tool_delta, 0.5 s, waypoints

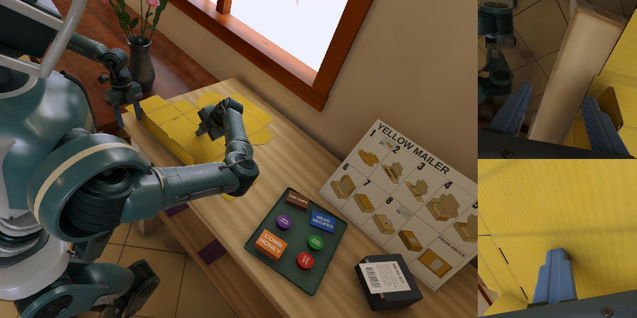R -4 757 834, -42 84 33, 57 53 -63, 0. L -246 740 830, 18 97 -19, 68 1 73, 58. Base. Camera 773, 13 71 69, 98 -18 0

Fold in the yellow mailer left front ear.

R497510514498498501500 L465552511500500500494 B500500500
